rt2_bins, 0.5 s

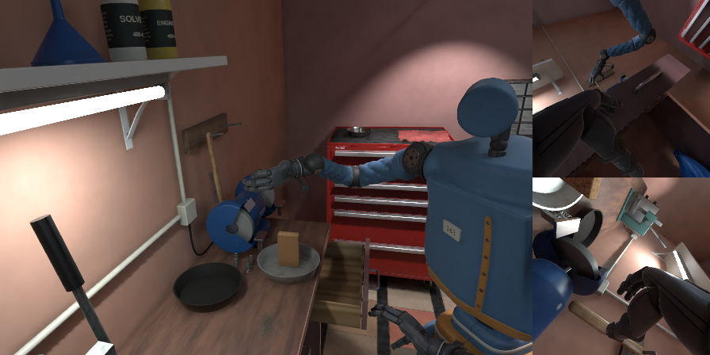R 628 -441 395, 81 -59 -9, 59 81 -1, 54, tips 17 11 124, 27 82 125, 6 81 125, -13 40 66. L 335 -87 -9, 41 -72 -56, -20 52 -83, 96, tips 17 13 122, 29 -106 123, 6 -107 125, -18 -106 121. Camera 903 599 790, -28 -90 -34, -95 32 -5

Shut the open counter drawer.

0 128 128 128 128 128 128 111 128 128 128 128 128 128 128 128 128 128 128 128 198 79 128 128 128 128 0 128 128 128 128 128 128 128 128 128 128 128 128
